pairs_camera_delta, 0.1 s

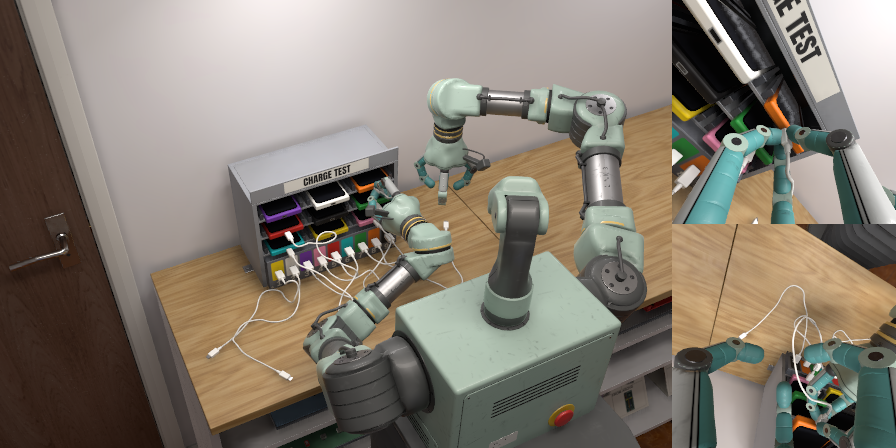R 234 -69 1636, 3 75 66, -94 25 -24, 48, tips 0 -32 132, 28 16 133, -27 16 133. L 95 -76 1676, -42 -53 74, -7 -79 -61, 1, tips 0 11 143, 5 -6 143, -4 -6 143. Base. Camera 1253, -3 -75 -66

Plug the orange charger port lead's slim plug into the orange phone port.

R: position x=+0 y=+0 z=+1 grip=+1 thumb thumb_x=+0 thumb_y=+0 thumb_z=+0 index index_x=+0 index_y=+0 index_z=+0 middle middle_x=+0 middle_y=+0 middle_z=+0 | L: position x=+0 y=+5 z=-2 rotation rx=+0.9 ry=-0.6 rz=+0.1 grip=+40 thumb thumb_x=+0 thumb_y=-31 thumb_z=-23 index index_x=-33 index_y=+22 index_z=-36 middle middle_x=+34 middle_y=+23 middle_z=-39
